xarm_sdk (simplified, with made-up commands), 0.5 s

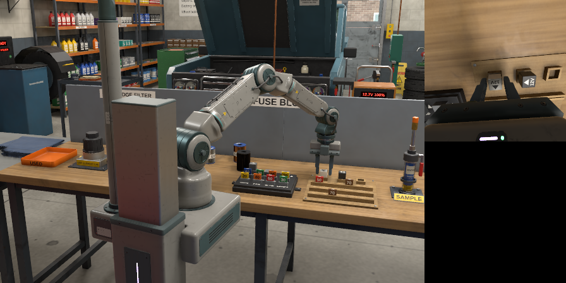R 646 -280 34, -1 -1 -100, 16 -99 1, 38. Base. Camera -1037 -627 615, 86 43 -27, 44 -90 0
arm.set_servo_cartesian([646.2, -279.6, 34.0, 179.7, 0.7, 9.0])
arm.set_gripper_position(290)
base.move(0.0, 0.0, 0.0)

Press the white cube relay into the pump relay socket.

arm.set_servo_cartesian([646.1, -279.2, 33.8, 179.7, 0.6, 9.0])
arm.set_gripper_position(0)
